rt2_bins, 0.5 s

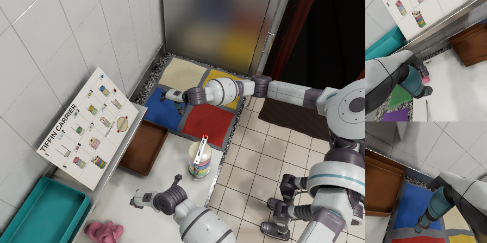R 900 -54 156, 13 -4 -99, 95 -29 13, 119, tips 21 -14 152, 30 130 154, 6 130 155. L 756 509 272, -1 0 -100, -98 -18 1, 38, tips 21 -29 154, 30 -87 155, 5 -88 154. Base. Camera 496 763 1519, 20 -47 -86, -92 -39 0

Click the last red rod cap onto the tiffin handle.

0 128 128 128 128 128 128 0 128 128 128 128 128 128 128 128 128 163 190 93 127 128 135 173 128 128 128 128 128 128 128 128 128 128 128 128
